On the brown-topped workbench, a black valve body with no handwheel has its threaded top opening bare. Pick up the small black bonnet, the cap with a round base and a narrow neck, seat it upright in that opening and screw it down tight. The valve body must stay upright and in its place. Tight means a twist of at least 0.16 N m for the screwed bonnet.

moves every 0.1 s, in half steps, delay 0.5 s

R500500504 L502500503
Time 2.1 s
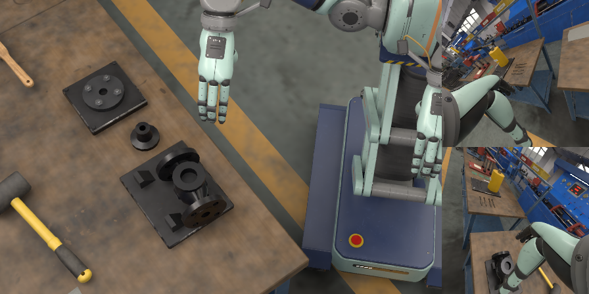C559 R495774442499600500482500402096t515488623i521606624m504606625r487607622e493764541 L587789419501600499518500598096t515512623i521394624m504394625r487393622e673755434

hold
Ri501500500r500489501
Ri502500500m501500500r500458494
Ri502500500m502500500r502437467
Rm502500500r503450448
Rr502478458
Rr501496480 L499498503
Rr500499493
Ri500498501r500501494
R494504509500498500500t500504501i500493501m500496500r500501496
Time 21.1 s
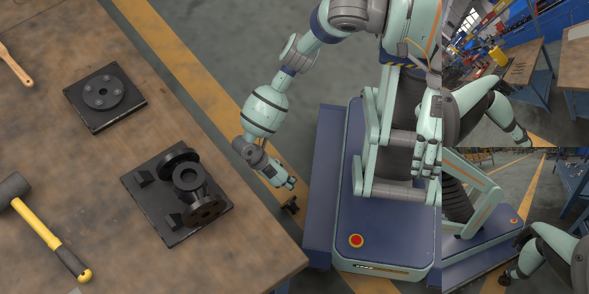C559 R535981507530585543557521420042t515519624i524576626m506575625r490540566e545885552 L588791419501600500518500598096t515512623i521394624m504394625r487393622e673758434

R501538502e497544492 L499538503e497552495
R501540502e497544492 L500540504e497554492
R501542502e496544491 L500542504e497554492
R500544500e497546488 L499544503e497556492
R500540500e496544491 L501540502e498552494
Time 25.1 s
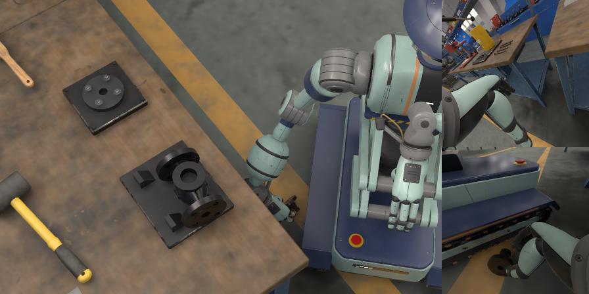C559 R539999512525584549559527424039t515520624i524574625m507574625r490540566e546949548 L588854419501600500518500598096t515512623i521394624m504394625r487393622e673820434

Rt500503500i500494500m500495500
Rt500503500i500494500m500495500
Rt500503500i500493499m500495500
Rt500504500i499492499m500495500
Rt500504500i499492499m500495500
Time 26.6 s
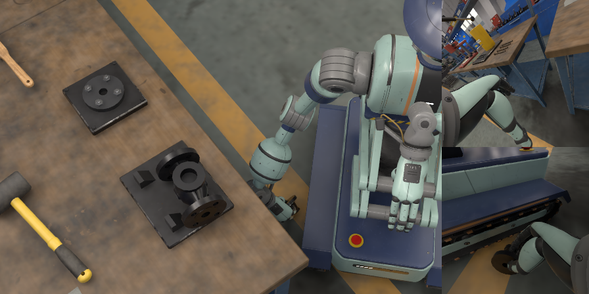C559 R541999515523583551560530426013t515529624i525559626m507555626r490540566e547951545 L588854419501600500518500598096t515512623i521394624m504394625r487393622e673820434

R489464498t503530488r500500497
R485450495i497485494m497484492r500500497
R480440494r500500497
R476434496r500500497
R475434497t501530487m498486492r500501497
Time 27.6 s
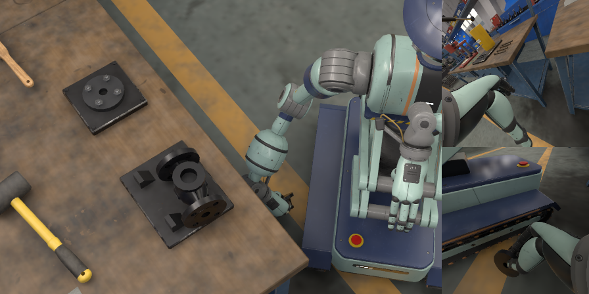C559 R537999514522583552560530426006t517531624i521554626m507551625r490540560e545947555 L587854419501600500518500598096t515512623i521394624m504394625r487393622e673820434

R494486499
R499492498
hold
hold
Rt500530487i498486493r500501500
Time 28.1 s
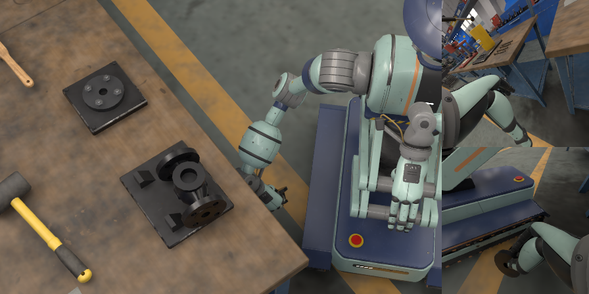C559 R531999514522583552560530426006t516532624i521555626m505551625r490542556e542943561 L587854419501600500518500598096t515512623i521394624m504394625r487393622e673820434

hold
hold
R500492500i496488495 L502496503
R500484500e503494491 L502488503e498500494
R498476501e502484489 L501476502e497488492
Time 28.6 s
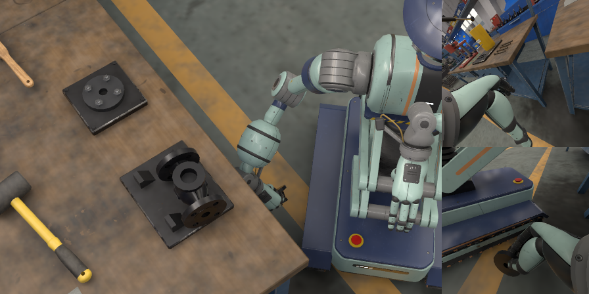C559 R531999513523583552560530426006t516532624i523554626m505551625r490543556e541943562 L587854419501600500518500598096t515512623i521394624m504394625r487393622e673820434

R499468498e500472488 L501468502e497478492
R497460499e495464492 L500462504e497472492
R500452500e495460496 L500454504e497466495
R501444502e496456500 L501444502e496464498
R500448500e496458498 L501450502e497466495
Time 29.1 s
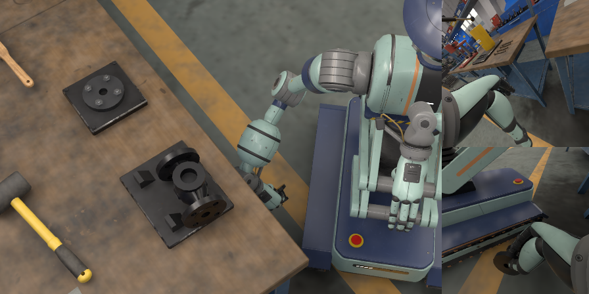C559 R531999513523583552560530426006t514532624i524553625m505552626r490543556e542942562 L588853419501600500518500598096t515512623i521394624m504394625r487393622e673820434

R500454500e496462491 L501458502e497470492
R500456500e496462491 L501460502e497470492
R500456500e497462492 L502456503e498468494
R500456500e496462491 L502458503e498468494
R501454502e496460491 L499456503e497468492
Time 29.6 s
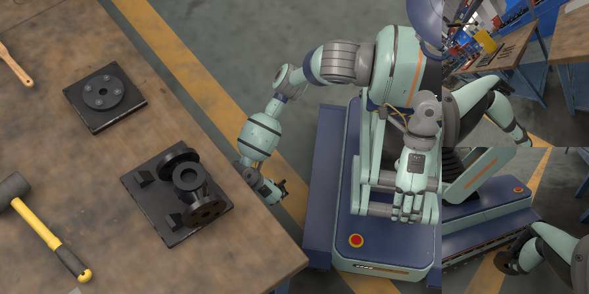C559 R531999513523583552560530426006t514532624i524553625m505552626r490543556e542932563 L588842419501600500518500598096t515512623i521394624m504394625r487393622e673809434

R501452502e495458492 L499456503e496468493
R500454500e496458491 L502456503e497468492
R500454500e496460491 L502456503e497468492
R500456500e495460489 L501456502e497468492
R500454500e495460492 L499454503e496466493
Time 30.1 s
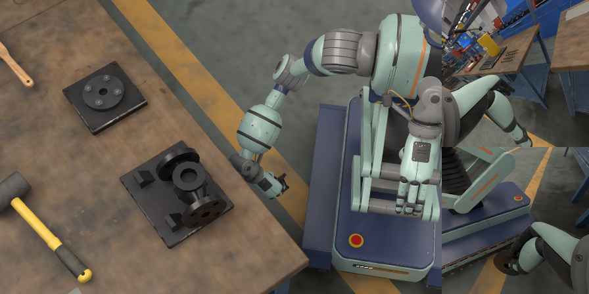C559 R531999513523583552560530426006t514532624i524553625m505552626r490543556e542921563 L588830419501600500518500598096t515512623i521394624m504394625r487393622e673798434

R500456500e495462489 L500458504e497468492
R500454500e496462491 L502456503e497468492
R501456502e495462489 L501458502e497470492
R500456500e495462489 L501458502e497468492
R500456500e495462489 L500460504e497470492
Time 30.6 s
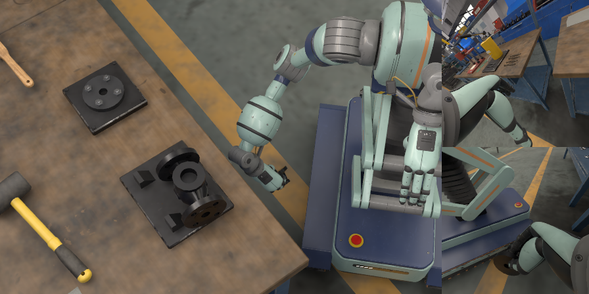C559 R531996513523583552560530426006t514532624i524553625m505552626r490543556e542909563 L588819419501600500518500598096t515512623i521394624m504394625r487393622e673787434

R500458500e495462489 L502460503e497470492
R501456502e495462489 L502456503e497468492
R501454502e495462489 L502456503e497468492
R500454500e495462489 L500456504e497468492
R500454500e495462489 L499456503e496470493
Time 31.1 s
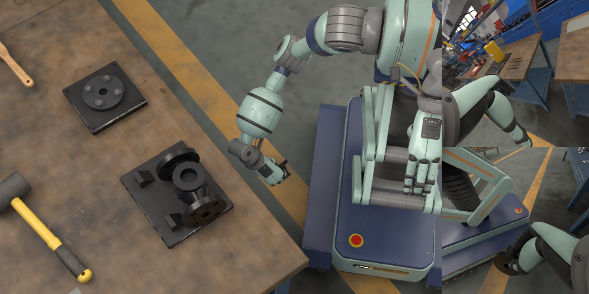C559 R531985513523583552560530426006t514532624i524553625m505552626r490543556e542898563 L587808418501600500518500598096t515512623i521394624m504394625r487393622e673775434

R500458500e494464487 L501458502e497470492
R500464500e495466484 L502466503e498474489
R500472500e495470482 L502476503e498480489
R500482500e496484483 L501484502e498492489
Re496498486
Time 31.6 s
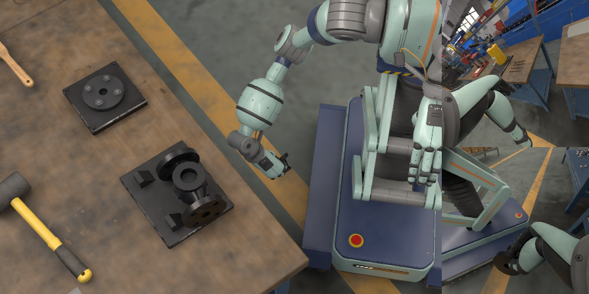C559 R531974513523583552560530426006t514532624i524553625m505552626r490543556e542887563 L588797419501600500518500598096t515512623i521394624m504394625r487393622e673764434

L500498504
hold
hold
hold
R494478506499506503500
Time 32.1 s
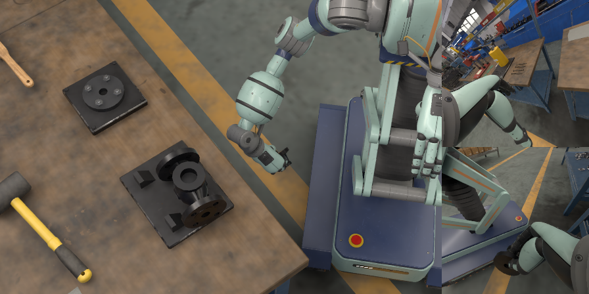C559 R531966513523583552560530426006t514532624i524553625m505552626r490543556e542878562 L588789418501600499518500598096t515512623i521394624m504394625r487393622e673755434

R489456512498510504500
R483434518496514505500
R478418521495518508500
R474404526495520508500
R472394527495520508500
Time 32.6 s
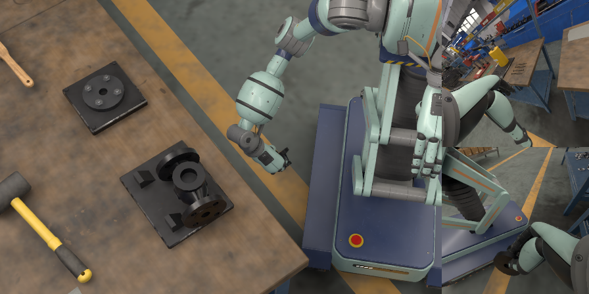C559 R531966513523583552560530426006t514532624i524553625m505552626r490543556e542878562 L588789419501600500518500598096t515512623i521394624m504394625r487393622e673755434

R471390526497518507500e507468543
R471388526497518507500
R470390524494518506500
R467390523494518506500
R469392522497518507500
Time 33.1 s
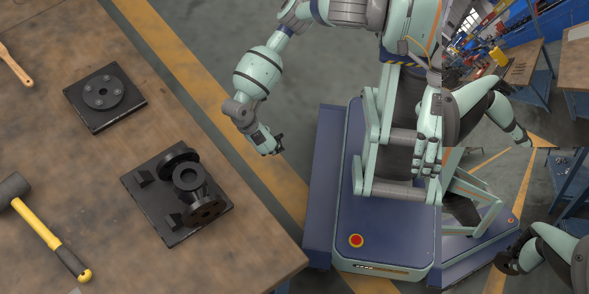C559 R526949517524586545547530417006t514532624i524553625m505552626r490543556e544870576 L587789419501600500518500598096t515512623i521394624m504394625r487393622e673755434

R470392520497520507500
R469388518495520508500
R468388516495518508500e485480510
R467390515495518508500
R464390511495518508500
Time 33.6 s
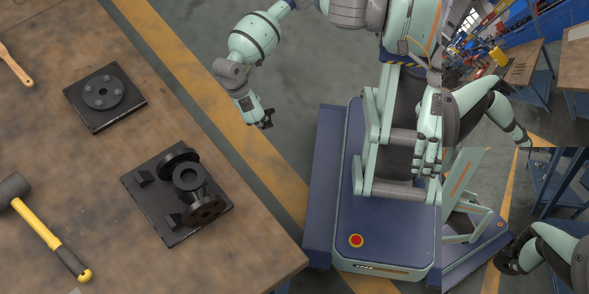C559 R517920523525590537531529409006t514532624i524553625m505552626r490543556e548860589 L588789419501600500518500598096t515512623i521394624m504394625r487393622e673755434

R463392509495518508500
R463390505495520508500
R461390502495520508500t503530487i497486494m500484491
R460392497494518506500
R458394494494518506500
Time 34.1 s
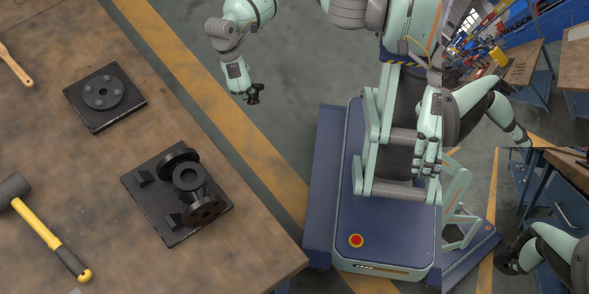C559 R508889527523593528510526404006t514532624i524553625m505552626r490543556e549852595 L588789419501600500518500598096t515512623i521394624m504394625r487393622e673755434

R455394489495518508500
R451396484495518508500
R450400478495518508500
R444404469495520508500
R442410461495520508500e401470443
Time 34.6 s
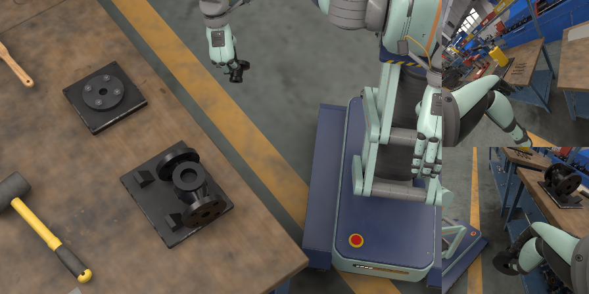C559 R498861527521596519492521403006t514532624i524553625m505552626r490543556e540845596 L588789419501600500518500598096t515512623i521394624m504394625r487393622e673755434

R439420454495518508500e403470434
R435424447497518509500
R432434439497518509500e417454434
R433446434495518510500e423462426
R429460427495520510500e433464426
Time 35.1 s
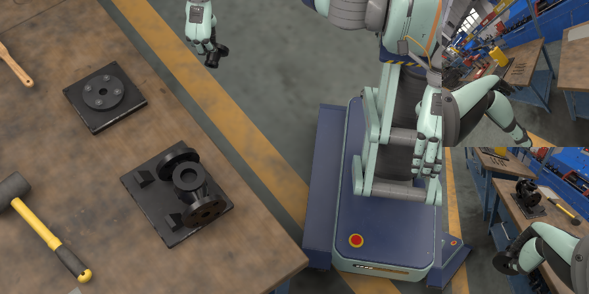C559 R484835520517598512473516405006t514532624i524553625m505552626r490543556e522835591 L588789419501600500518500598096t515512623i521394624m504394625r487393622e673755434

R426472422495520510500e440470422
R426484422495518510500e451468432
R425494420495518510500e458468434
R426506419495518510500e465468442
R426514419495520510500e468472440
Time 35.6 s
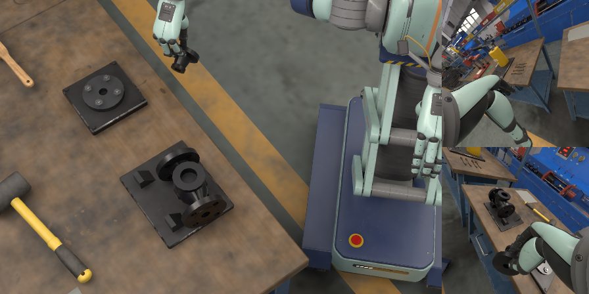C559 R466818503511599505457509410006t514532624i524553625m505552626r490543556e502827575 L588789419501600500518500598096t515512623i521394624m504394625r487393622e673755434

R427524421495520510500e473474444
R428528425495518510500t504531487m499483490
R429536427495518510500
R431542430493520512500
R441538443493520512500
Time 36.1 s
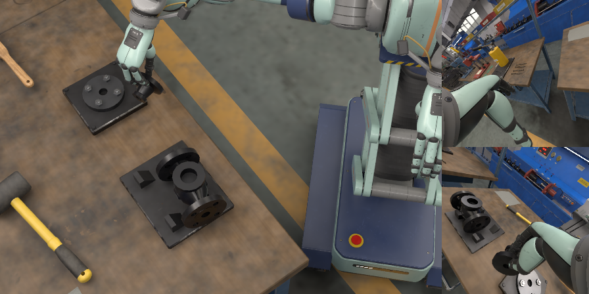C559 R447817481504600500442502419006t514532624i524553625m505553626r490544556e491820560 L587789419501600500518500598096t515512623i521394624m504394625r487393622e673755434

R453532457495518510500
R467524471495514510500
R479516483495510508500
R491508494498506504500
hold
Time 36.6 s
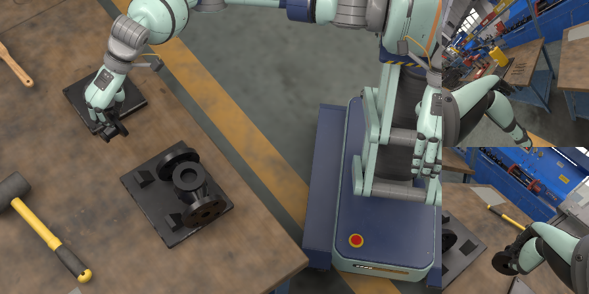C559 R428826460496600496428494431006t515532624i525553625m507553626r490544556e486813548 L587789418501600500518500598096t515512623i521394624m504394625r487393622e673755434

R502496503498500501500
hold
R502496503498500501500
R502500503499502503500
R499506503498502504500
